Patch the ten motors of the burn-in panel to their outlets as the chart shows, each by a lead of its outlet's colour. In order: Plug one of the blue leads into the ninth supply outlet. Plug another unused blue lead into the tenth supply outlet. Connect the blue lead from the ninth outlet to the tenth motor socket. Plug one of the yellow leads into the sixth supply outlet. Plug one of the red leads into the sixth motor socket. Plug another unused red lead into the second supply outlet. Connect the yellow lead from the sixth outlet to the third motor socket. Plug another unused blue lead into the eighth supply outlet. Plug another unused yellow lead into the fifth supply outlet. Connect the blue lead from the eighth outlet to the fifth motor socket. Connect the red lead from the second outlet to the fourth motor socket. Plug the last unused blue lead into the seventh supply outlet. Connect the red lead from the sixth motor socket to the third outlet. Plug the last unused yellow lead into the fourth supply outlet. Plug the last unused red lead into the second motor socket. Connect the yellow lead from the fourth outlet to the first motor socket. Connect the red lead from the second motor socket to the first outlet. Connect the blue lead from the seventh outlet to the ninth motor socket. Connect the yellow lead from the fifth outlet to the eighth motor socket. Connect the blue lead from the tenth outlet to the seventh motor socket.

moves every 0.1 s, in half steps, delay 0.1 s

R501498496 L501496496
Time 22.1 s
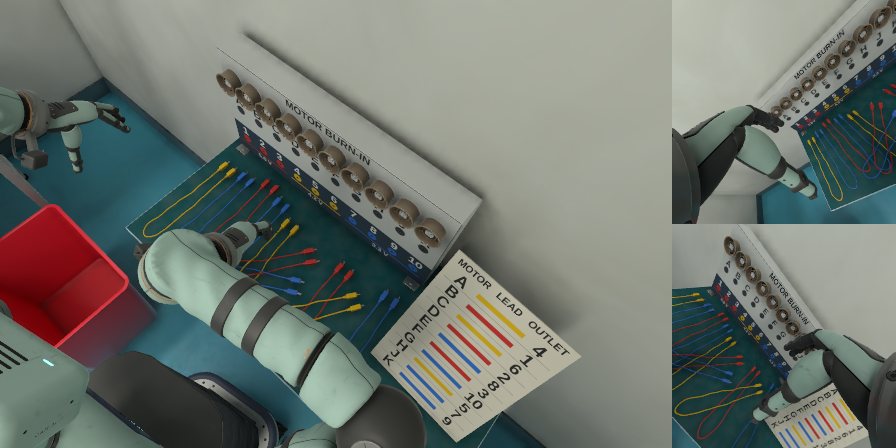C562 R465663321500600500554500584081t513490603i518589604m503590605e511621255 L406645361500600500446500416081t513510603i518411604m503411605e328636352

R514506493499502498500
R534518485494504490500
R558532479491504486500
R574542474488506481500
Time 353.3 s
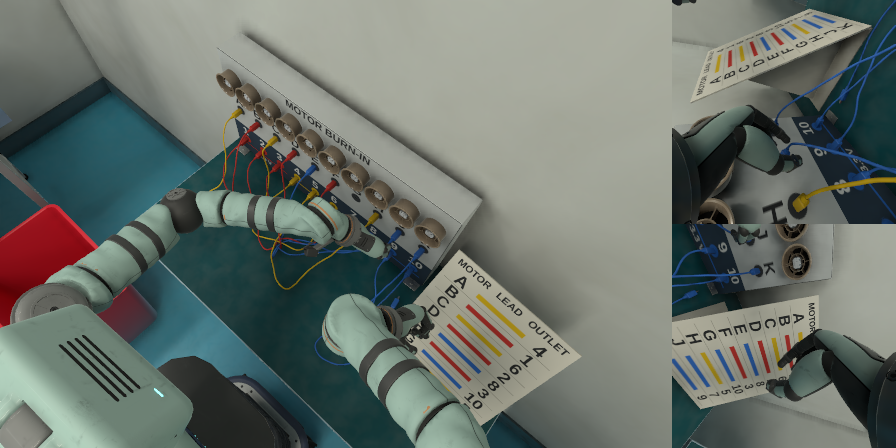C562 R541693293542582461568500573012t513522604i513557605m506536562e536619234 L529721353532582548417500555012t513478605i513443605m505463562e425694357

B500470499
L503498495 B501481499
hold
hold
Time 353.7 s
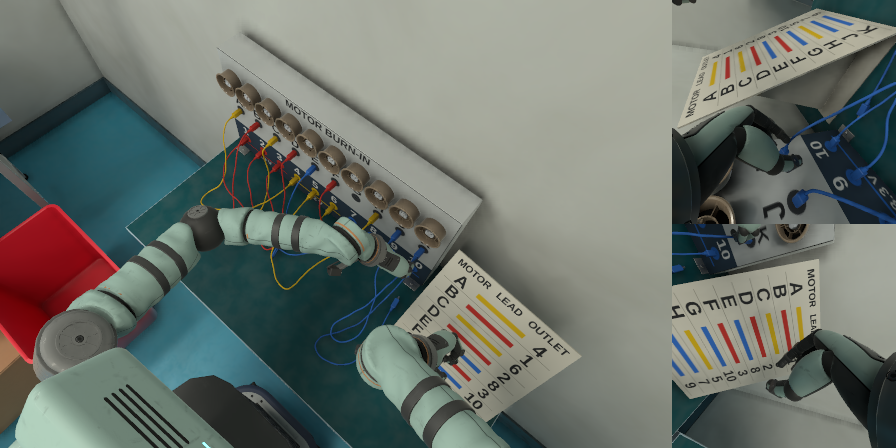C562 R553694283541583462569500573012t512522604i513557605m506536562e545619227 L540721343531582549417498556012t513478605i513443605m505463562e435694350

hold
hold
hold
hold
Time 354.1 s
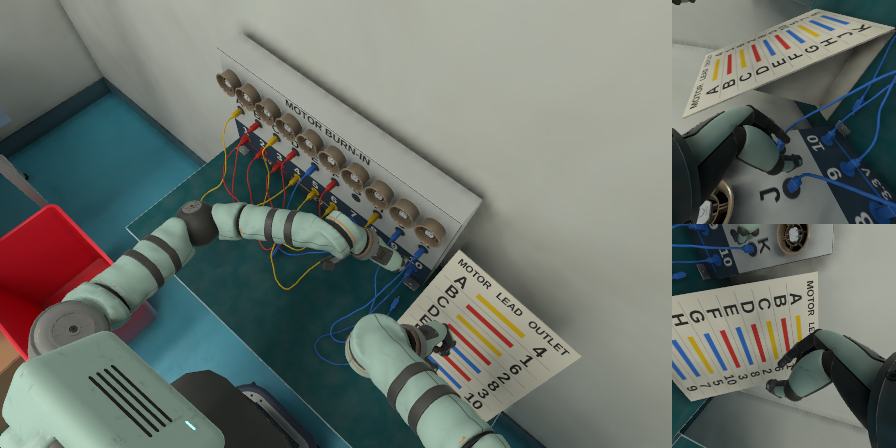C562 R549693286542582461568499573012t513522604i513557605m506536562e545619227 L537721346532582548417500556012t513478605i513443605m505463562e434694350

hold
hold
L493496503
hold
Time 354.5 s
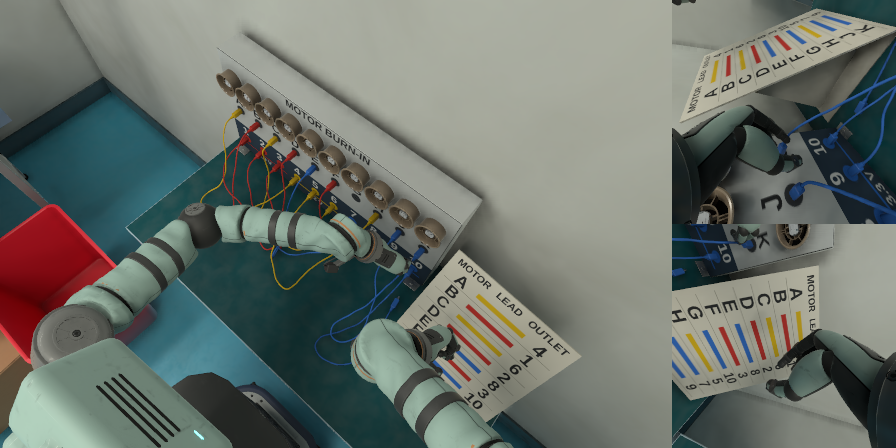C562 R551693285542582461569500573012t513522604i513557605m506536562e545619227 L538721345532582548417500556012t513478605i513443605m505463562e435694350

L497514497
L496540499
L496562501
L496574499
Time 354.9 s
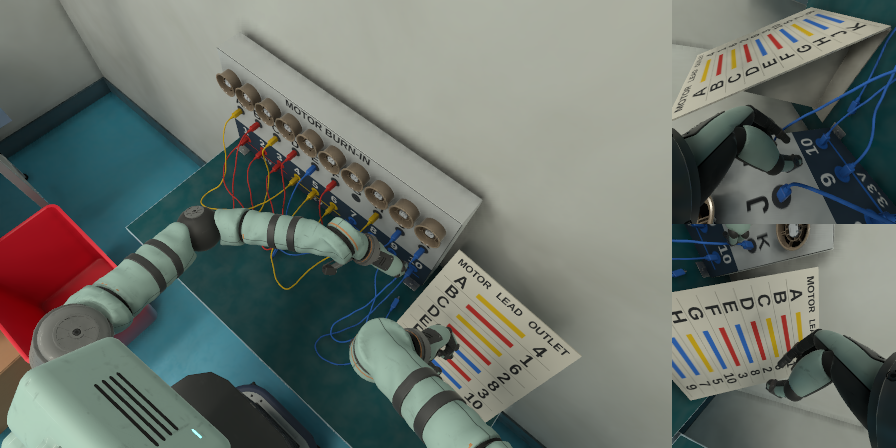C562 R550693285542582461568500573012t513522604i513557605m506536562e545619227 L538727345532582548417500556012t513478605i513443605m505463562e434697350

L496582499
L497584497
L499584498
L499582498
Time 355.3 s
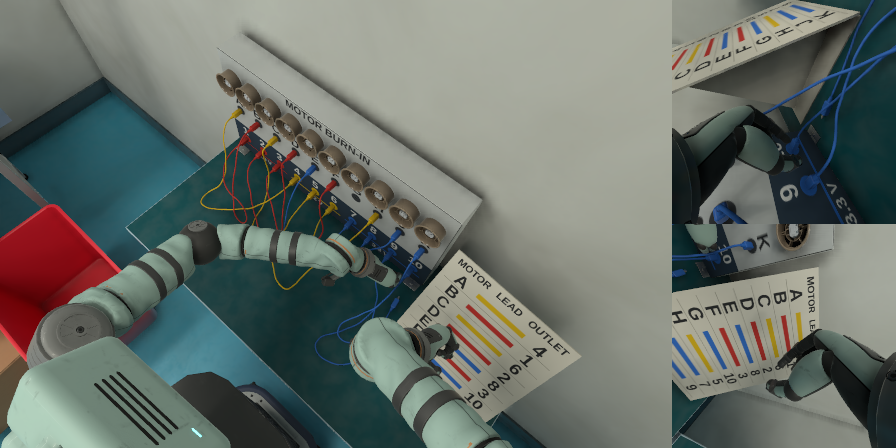C562 R550693285542582461568500573012t513522604i513557605m506536562e545619227 L537746345532582548417500556012t513478605i513443605m505463562e432706346

L500570490
L508550475
L513528462
L515510454
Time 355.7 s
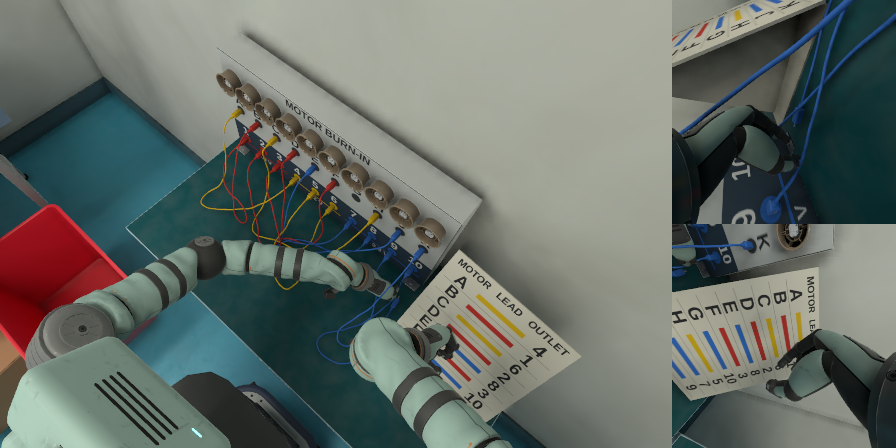C562 R550693285542582461569500573012t513522604i513557605m506536562e545619227 L539760342532582548417500556012t513478605i513443605m505463562e434713340

L515502452
L516500457
L511498470i499500501
hold
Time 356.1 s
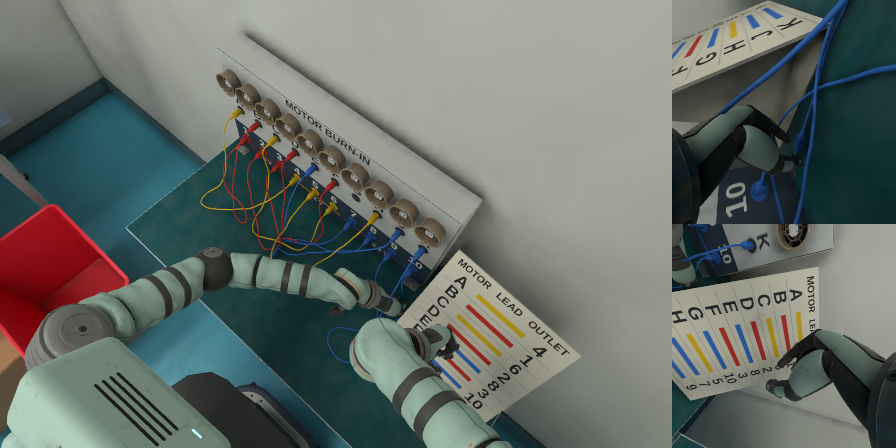C562 R550693285542582461569500573012t513522604i513557605m506536562e545619227 L543762333532582548417500556012t513478605i513444605m505463562e438716335

hold
hold
L498498500
L499506498498496500500
L499514496500494500500i500500499
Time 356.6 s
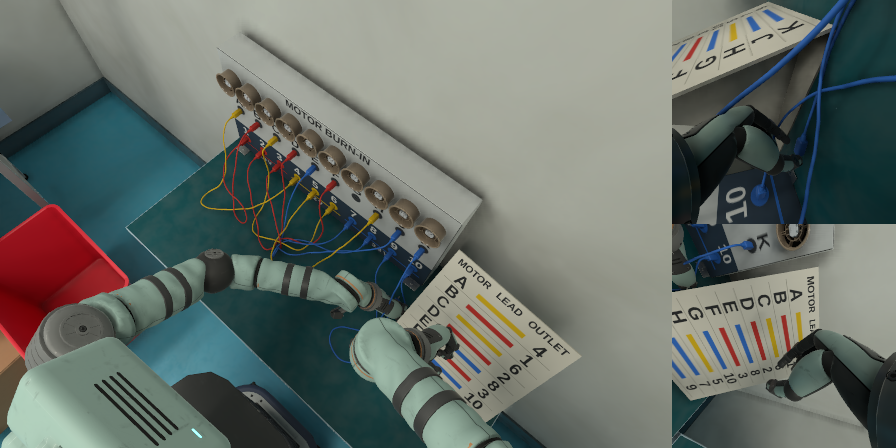C562 R550693285542582461568500573012t513522604i513557605m506536562e545619227 L543762332532582548417500556012t513478605i512444606m505463562e438716334

L501516496500492500500
L501512496500492498500
L499506498
L499500498500498500500i500498500
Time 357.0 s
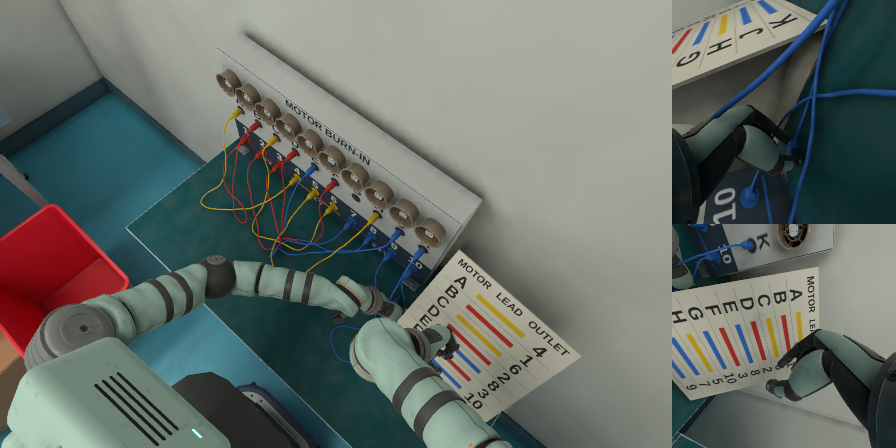C562 R550693285542582461569500573012t513522604i513557605m506536562e545619227 L543765332529582549414500551011t513478605i512445605m505463562e439719331

hold
hold
Lt500496500i500501501
L498496500t500494500i500503501
Lt501494500i501504500
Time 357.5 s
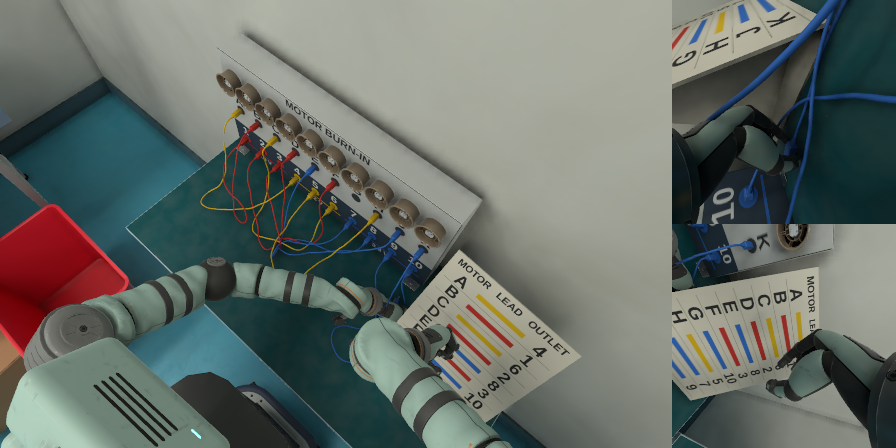C562 R550693285542582461569500573012t513522604i513557605m506536562e545619227 L543766331529582549413500550012t512477605i513443605m505463562e439719331

Lt501494500i501507500
L498496500t501495500i501507500
Lt500495500i500506500
Lt500494498i501507498
